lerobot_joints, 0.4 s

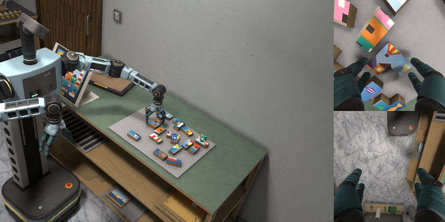R joints 113 48 -97 102 -73 97 144, 461 -191 290, 0 0 -100, 0 100 0, 112, tips 19 -66 131, 19 66 131, -19 66 131, -19 -66 131. L joints 65 58 -70 52 -99 80 -148, 523 521 50, 1 0 -100, -77 -63 0, 88, tips 18 52 131, 19 -52 131, -19 -52 131, -19 52 131. Torso joints 699. Base. Camera 1325 -835 1301, -38 71 -59, 82 56 15
{"right_j1.pos": 113.2, "right_j2.pos": 47.7, "right_j3.pos": -96.8, "right_j4.pos": 101.6, "right_j5.pos": -72.6, "right_j6.pos": 97.1, "right_j7.pos": 144.1, "right_grip.pos": 100, "right_thumb_x.pos": 18.6, "right_thumb_y.pos": -65.9, "right_thumb_z.pos": 131.2, "right_index_x.pos": 18.6, "right_index_y.pos": 65.7, "right_index_z.pos": 131.2, "right_middle_x.pos": -18.6, "right_middle_y.pos": 65.7, "right_middle_z.pos": 131.2, "right_ring_x.pos": -18.6, "right_ring_y.pos": -65.7, "right_ring_z.pos": 131.2, "left_j1.pos": 64.9, "left_j2.pos": 57.9, "left_j3.pos": -69.8, "left_j4.pos": 52.0, "left_j5.pos": -99.3, "left_j6.pos": 80.3, "left_j7.pos": -148.2, "left_grip.pos": 79, "left_thumb_x.pos": 18.3, "left_thumb_y.pos": 52.1, "left_thumb_z.pos": 130.9, "left_index_x.pos": 18.6, "left_index_y.pos": -52.0, "left_index_z.pos": 131.1, "left_middle_x.pos": -18.6, "left_middle_y.pos": -51.8, "left_middle_z.pos": 131.2, "left_ring_x.pos": -18.6, "left_ring_y.pos": 51.5, "left_ring_z.pos": 130.9, "t1.pos": 699.4, "forward.pos": 0.0, "left.pos": 0.0, "turn_left.pos": 0.0}

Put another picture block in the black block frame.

{"right_j1.pos": 113.2, "right_j2.pos": 47.7, "right_j3.pos": -96.8, "right_j4.pos": 101.6, "right_j5.pos": -72.6, "right_j6.pos": 97.1, "right_j7.pos": 144.1, "right_grip.pos": 100, "right_thumb_x.pos": 18.6, "right_thumb_y.pos": -65.8, "right_thumb_z.pos": 131.2, "right_index_x.pos": 18.6, "right_index_y.pos": 65.7, "right_index_z.pos": 131.2, "right_middle_x.pos": -18.6, "right_middle_y.pos": 65.7, "right_middle_z.pos": 131.2, "right_ring_x.pos": -18.6, "right_ring_y.pos": -65.7, "right_ring_z.pos": 131.2, "left_j1.pos": 63.8, "left_j2.pos": 56.9, "left_j3.pos": -70.0, "left_j4.pos": 50.4, "left_j5.pos": -99.2, "left_j6.pos": 78.8, "left_j7.pos": -148.8, "left_grip.pos": 78, "left_thumb_x.pos": 18.3, "left_thumb_y.pos": 52.0, "left_thumb_z.pos": 130.6, "left_index_x.pos": 18.6, "left_index_y.pos": -51.7, "left_index_z.pos": 130.8, "left_middle_x.pos": -18.6, "left_middle_y.pos": -51.8, "left_middle_z.pos": 131.1, "left_ring_x.pos": -18.6, "left_ring_y.pos": 51.8, "left_ring_z.pos": 130.9, "t1.pos": 699.4, "forward.pos": 0.0, "left.pos": -0.1, "turn_left.pos": 0.0}
